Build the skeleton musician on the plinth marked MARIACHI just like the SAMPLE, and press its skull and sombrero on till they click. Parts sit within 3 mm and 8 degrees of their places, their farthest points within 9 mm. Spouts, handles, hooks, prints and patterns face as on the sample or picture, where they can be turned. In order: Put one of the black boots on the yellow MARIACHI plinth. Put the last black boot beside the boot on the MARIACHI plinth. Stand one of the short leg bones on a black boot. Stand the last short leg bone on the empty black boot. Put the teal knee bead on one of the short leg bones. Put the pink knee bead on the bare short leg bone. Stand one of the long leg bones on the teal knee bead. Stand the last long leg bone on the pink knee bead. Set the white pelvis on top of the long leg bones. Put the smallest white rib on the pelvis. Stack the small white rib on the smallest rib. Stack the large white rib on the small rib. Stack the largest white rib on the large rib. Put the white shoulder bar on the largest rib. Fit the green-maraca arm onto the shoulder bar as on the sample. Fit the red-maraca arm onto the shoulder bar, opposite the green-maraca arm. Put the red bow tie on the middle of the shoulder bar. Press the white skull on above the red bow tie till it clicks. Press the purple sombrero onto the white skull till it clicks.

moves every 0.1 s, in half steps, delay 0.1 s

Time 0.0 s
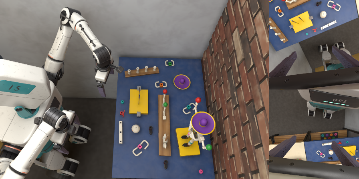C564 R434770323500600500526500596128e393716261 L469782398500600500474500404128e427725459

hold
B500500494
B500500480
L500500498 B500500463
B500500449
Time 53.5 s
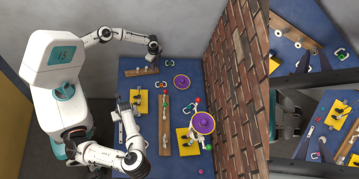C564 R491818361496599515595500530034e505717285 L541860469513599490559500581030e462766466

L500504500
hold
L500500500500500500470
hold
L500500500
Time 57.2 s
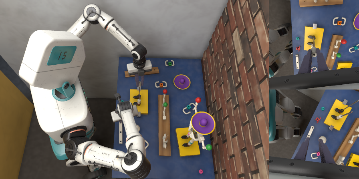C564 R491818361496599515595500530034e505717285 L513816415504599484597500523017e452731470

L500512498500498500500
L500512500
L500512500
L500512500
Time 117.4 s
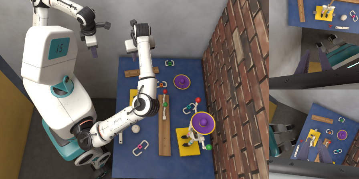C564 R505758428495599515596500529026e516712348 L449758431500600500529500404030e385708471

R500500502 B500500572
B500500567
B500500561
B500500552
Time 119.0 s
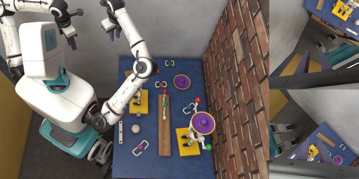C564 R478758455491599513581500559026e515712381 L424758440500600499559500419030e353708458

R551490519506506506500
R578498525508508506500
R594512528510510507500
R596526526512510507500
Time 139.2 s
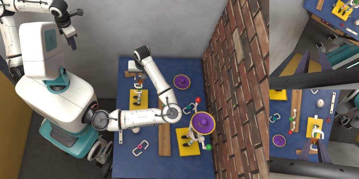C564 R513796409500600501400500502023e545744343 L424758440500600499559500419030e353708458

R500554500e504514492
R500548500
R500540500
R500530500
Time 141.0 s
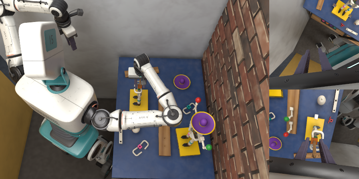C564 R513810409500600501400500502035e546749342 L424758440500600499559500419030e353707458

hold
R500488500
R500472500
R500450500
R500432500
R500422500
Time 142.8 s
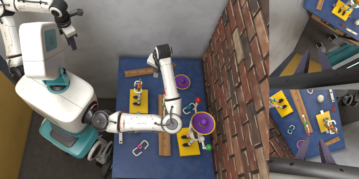C564 R540779405505599509416499554035e544744330 L424758440500600499559500419030e353708458

R558530494504536496500e499510478
R556532495506536496500
R552536495506534494496
R550538495504534494500
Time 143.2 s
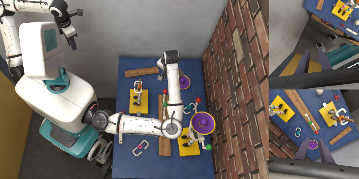C564 R553785403510599511434499575035e544747326 L424758440500600499559500419030e353708458

R548538495504536494500
R548538497504536494500
R548542497502536494500
R546542497502536494500
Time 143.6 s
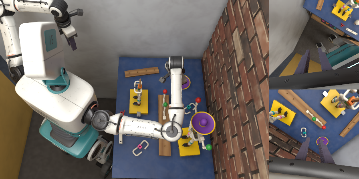C564 R562793402517598509453500588031e544749324 L424758440500600499559500419030e353708458

R544542497504536494500
R542544495502536494500
R542544495502534494500
R540546498502534492500
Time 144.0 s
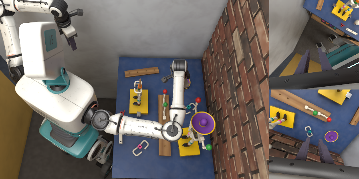C564 R573804401523597504482500598031e545752326 L424758440500600499559500419030e353708458

R538548498502536492500
R538548498500536492500
R536548496500534494500
R534550496500534494500
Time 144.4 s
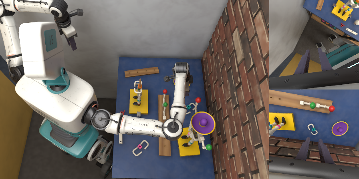C564 R580813401528596498506500600031e545753329 L424758440500600499559500419030e353708458

R534552496500536492500
R532554498498536492500e502504532
R528558496498536494500
R526558496498534494500
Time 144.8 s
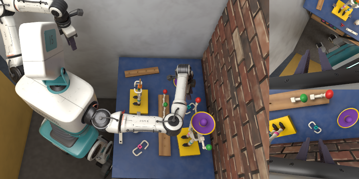C564 R588825400531594489533500595031e546755335 L424758440500600499559500419030e353708458

R524562497498534494500
R520564497498536494500
R518566497498536494500
R514568495496534494500
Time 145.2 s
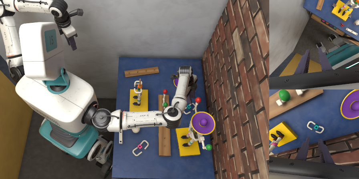C564 R593838399530593478557501582031e546759345 L424758440500600499559500419030e353708458

R510568495496532494500
R506560498498528494500
R502550498498524496500
R500536498498516498500
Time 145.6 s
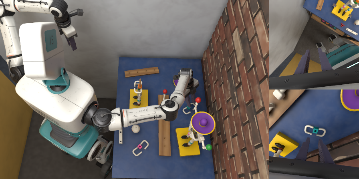C564 R595854398527591467577500564031e544768358 L424758440500600499559500419030e353708458

R500522500498510498500
hold
R500502500
hold
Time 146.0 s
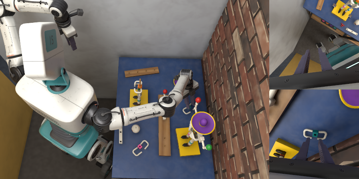C564 R595858398525590464581500558031e543770361 L424758440500600499559500419030e353708458

hold
R500508502
R500518504502498500500
R500526504
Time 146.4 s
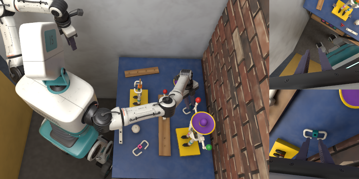C564 R595859398526590464581500559031e543770361 L424758440500600499559500419030e353708458

R500528502
R500522502
R500514500
R500506500
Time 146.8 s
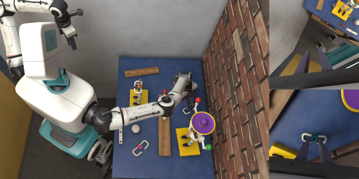C564 R595864398526590465581500559031e542773363 L424758440500600499559500419030e353708458

hold
R500500500500500500469
hold
hold
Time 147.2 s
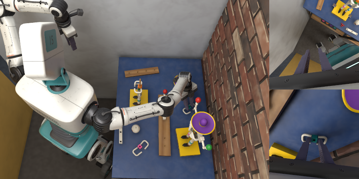C564 R595865398526590465581500559020e542774363 L424758440500600499559500419030e353708458

hold
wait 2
R500486500
R500468500502502502500
R496448500504514504500
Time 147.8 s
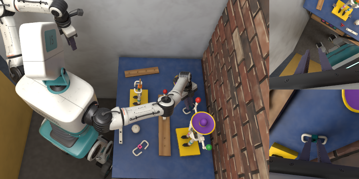C564 R595864398526590465581500559019e542773363 L424758440500600499559500419030e353708458

R490436501506528506500
R484432505506534506500
R478432507506536504500
R472436508506536504500
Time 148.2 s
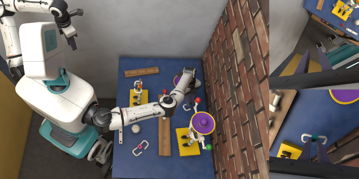C564 R593851399517592466589500545019e543767361 L424758440500600499559500419030e353708458

R466440508506536504500
R463444510506538502500
R459448513506538502500
R455454513506536502500
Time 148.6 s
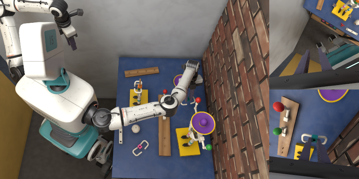C564 R586838401506594468598500518019e544762359 L424758440500600499559500419030e353708458

R453456511504536500500
R453458511504538500500e504478492
R453460513504538502500
R453460513504538502500
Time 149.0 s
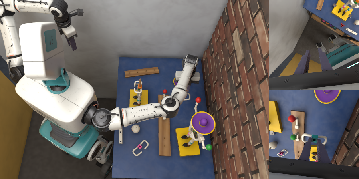C564 R576828404498596471600499490019e545757356 L424758440500600499559500419030e353708458

R451462511502536500500
R453460511500536500500
R452460509500538500500
R454460509500538500500
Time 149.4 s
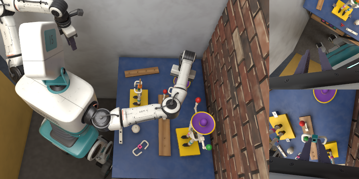C564 R566819406490596475593499463019e545754353 L424758440500600499559500419030e353708458

R454460509500538502500
R452460507500538502500
R452458507500538502500
R454458507498538502500
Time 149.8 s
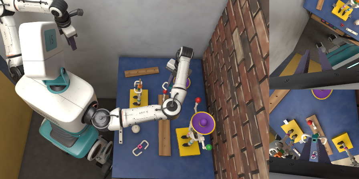C564 R556810408484596479579500438019e546752351 L424758440500600499559500419030e353708458

R454458507498538502500e497474490
R454456507498536502500e498470492
R454454505498536504500e497476488
R454454503496538506500
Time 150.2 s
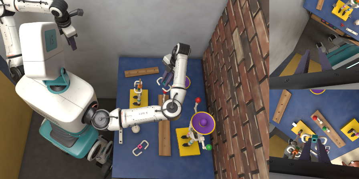C564 R544799410477596484556500417019e545746348 L424758440500600499559500419030e353708458

R452456503496538506500
R452454503498536506500
R450452503498536506500
R448452501496538508500
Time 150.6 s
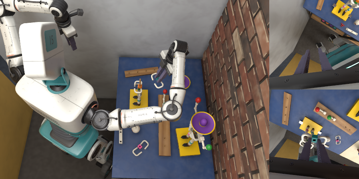C564 R535791411470595489533500406019e545744345 L424758440500600499559500419030e353708458

R446454501498536508500
R442456500499534510500
R438460498499532510500
R438476494499520510500
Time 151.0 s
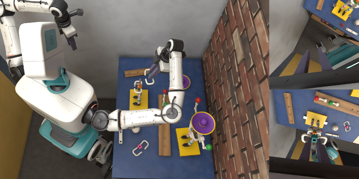C564 R521779411462592498504500400019e544742340 L424758440500600499559500419030e353708458

R443496491501506510500
R462510494
R482516497500500504500
R496512500
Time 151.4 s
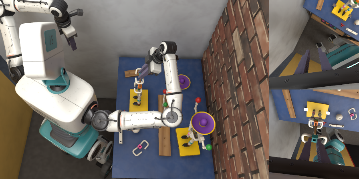C564 R512778409458591501498500400019e545743338 L424758440500600499559500419030e353708458

R500506500
hold
hold
R500504500
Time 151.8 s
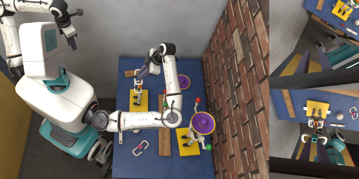C564 R511780409457590501498500400019e545743338 L424758440500600499559500419030e353708458

R502510500498500500500
R502514498
R500516498
R500516500
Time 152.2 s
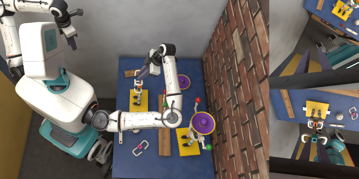C564 R511783409457590500498499400019e545744337 L424758440500600499559500419030e353708458

R500516500
R500518500
R500522500
R500534500
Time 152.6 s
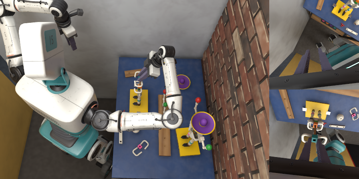C564 R511787409457590500498499400019e545746337 L424758440500600499559500419030e353708458

R500548500
R500554500e501510490
R500554500
R500548500
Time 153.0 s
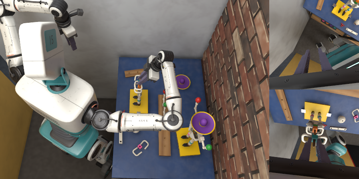C564 R511797409456590500498499400019e546748335 L424758440500600499559500419030e353708458

R500542500
R500530500
R500518500
R500508500
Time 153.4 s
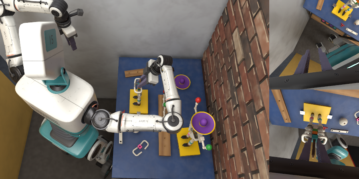C564 R511805409456590500498499400019e546751334 L424758440500600499559500419030e353708458

hold
hold
R500500500500500500512
hold
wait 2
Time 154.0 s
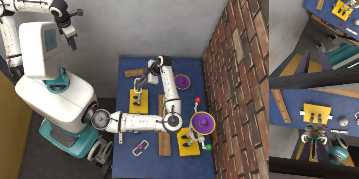C564 R511805409457590500498499400019e546751334 L424758440500600499559500419030e353708458

hold
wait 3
R500488500
R500472500
R500450500
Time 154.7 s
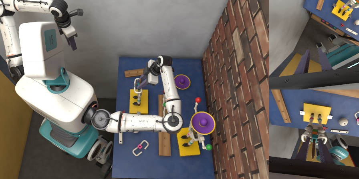C564 R511803409457590500498499400031e546750334 L424758440500600499559500419030e353708458

R500432500
R500420500
R502416502
R513418509500500506500
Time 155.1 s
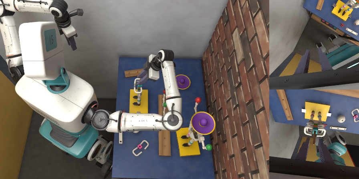C564 R511790409457590500498499400031e545747336 L424758440500600499559500419030e353708458

R525424522501500510500e494470532
R543440541
R555460555
R553494553500500498500
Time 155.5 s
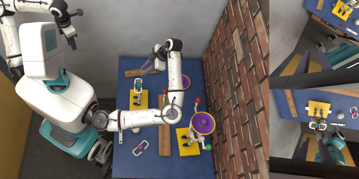C564 R518773416453588501498500400031e544740347 L424758440500600499559500419030e353708458

R545520541500500494500
R528528524502500494500
R511524511502500494500
R504514504
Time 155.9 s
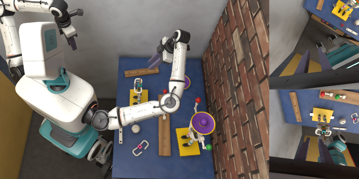C564 R526775423455589501498500400031e543740353 L424758440500600499559500419030e353708458

hold
hold
B500500499
B498500489
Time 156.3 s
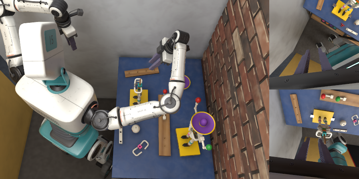C564 R526777423456590501498500400031e543740353 L424758440500600499559500419030e353708458

B495500472
R502500496 B492500455
B491500445
R502500496 L502500498 B491501443
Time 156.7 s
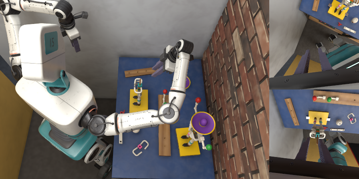C564 R531777410457590505488500401031e541740341 L430758437500600499551499414030e360708461

B492501450
R498500502 B494500465
B497500484
R498500504 L498500502
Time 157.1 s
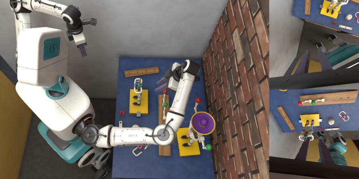C564 R534777390458590512475501403031e534740317 L439758430500600500539500408030e374708464

hold
hold
hold
hold
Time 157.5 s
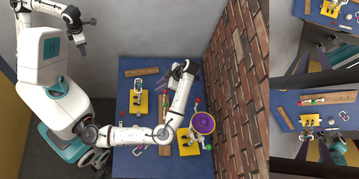C564 R534777391458590511475500403031e534740318 L438758431500600499539500408030e373708465

hold
hold
R498488494
R493480486
R484486467500494502500
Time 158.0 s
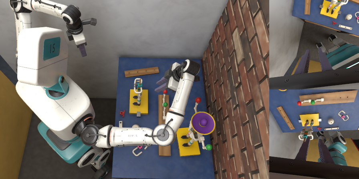C564 R534775390458590511475500403031e534740318 L438758431500600499539500408030e373708465

R477504447500488502500
R474530431500480504500
R471554426500474504500
R471568426500470504500
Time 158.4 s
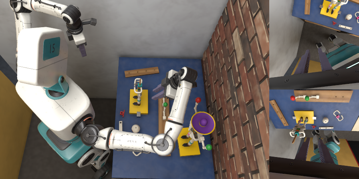C564 R529779378455589506486500401031e534742309 L438758431500600499539500408030e373708465

R472572428500468502504
R474574431498466502500
R476576433498466502500
R476578433498466502500
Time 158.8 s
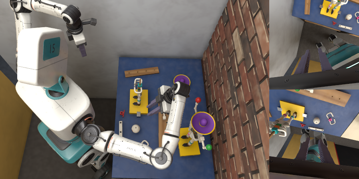C564 R523795363454588495511500401031e532750297 L438758431500600499539499408030e373708465

R476580435500466502500
R478582439500466500500
R481584443500466498500
R483588447500466498500
